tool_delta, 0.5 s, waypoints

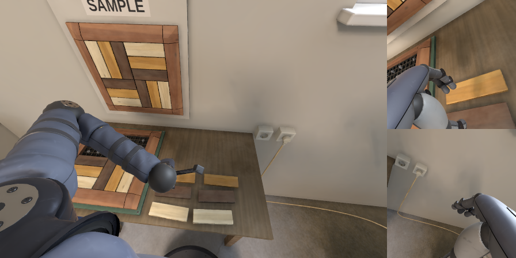R 464 269 75, 0 100 0, 41 0 91, 96, tips 15 -12 123, 21 106 124, 4 106 125, -13 107 122, -28 104 102. L -85 583 279, 1 100 -5, 21 -6 -98, 53, tips 15 -13 124, 24 -81 125, 7 -81 125, -10 -40 66, -22 -39 60. Base. Head 24 47. Camera 655, 0 73 68, 100 0 0

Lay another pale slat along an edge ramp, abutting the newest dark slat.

R499500500500500500500 L626645521508499528499t500500500i500500500m500500500r500500500l500500500 B500500500
